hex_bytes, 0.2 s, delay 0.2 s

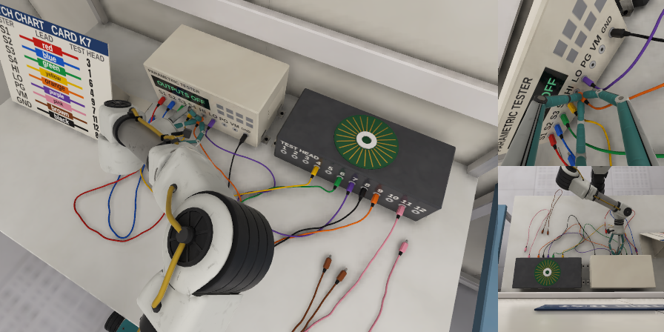R -151 665 482, 38 60 70, -29 80 -53, 6, tips 0 -4 198, 10 5 199, -10 6 199. Base. Camera 724, 0 89 45, 100 0 0

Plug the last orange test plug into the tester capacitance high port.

7FB7FF806800800800FFF800800800800800800800800800800800800
